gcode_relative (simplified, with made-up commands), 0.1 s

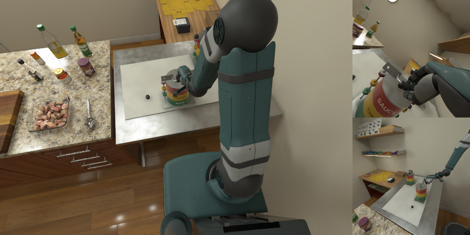R 569 98 274, 35 7 -94, 93 14 35, 12, tips 14 34 123, 23 61 125, 7 61 125. Base. Head -4 62. Camera 4 168 934, 46 -3 -88, -7 -100 0

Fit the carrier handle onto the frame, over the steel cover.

G91 G1 X2.5 Y0.8 Z3.5 A-0.5 B3.6 C0.0 S0.1
M100 (thumb) -0.3 1.0 -0.6
